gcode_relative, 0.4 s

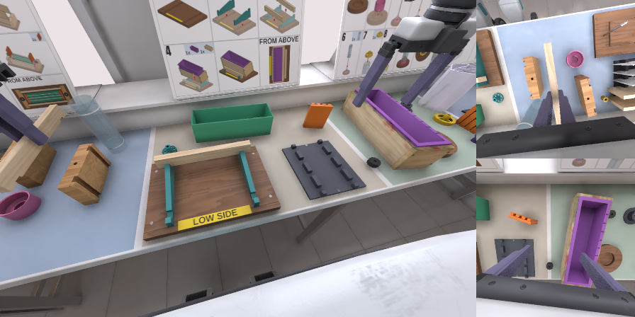R 448 -481 142, 0 0 -100, -13 -99 0, 128. L 500 356 131, 1 0 -100, -1 100 0, 15. Base. Head -13 50. Camera 145 -17 378, 63 -14 -77, -22 -97 0

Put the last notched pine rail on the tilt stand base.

T2 G91 G1 X-8.0 Y-15.0 Z69.1 A0.3 B0.0 C-3.9 S0.2
